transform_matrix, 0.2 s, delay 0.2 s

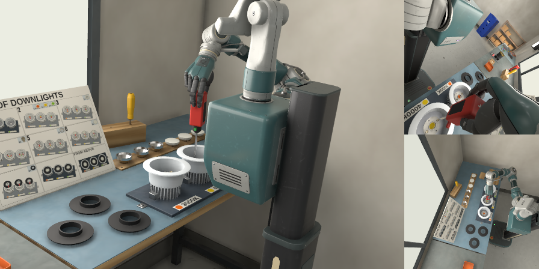R 346 -183 278, 6 3 -100, -29 96 1, 36, tips 16 18 124, 23 69 126, 6 70 126, -10 43 56, -22 42 50. Base. Camera -474 968 664, 54 -78 -33, -80 -59 9
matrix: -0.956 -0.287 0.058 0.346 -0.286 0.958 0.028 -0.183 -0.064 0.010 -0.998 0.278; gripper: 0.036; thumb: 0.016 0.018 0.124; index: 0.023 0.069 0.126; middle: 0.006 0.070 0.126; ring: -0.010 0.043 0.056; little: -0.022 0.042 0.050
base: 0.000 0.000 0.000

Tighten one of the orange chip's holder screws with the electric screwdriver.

matrix: -0.996 -0.059 0.067 0.347 -0.058 0.998 0.015 -0.121 -0.068 0.011 -0.998 0.303; gripper: 0.021; thumb: 0.016 0.049 0.115; index: 0.022 0.052 0.121; middle: 0.005 0.054 0.120; little: -0.021 0.041 0.051
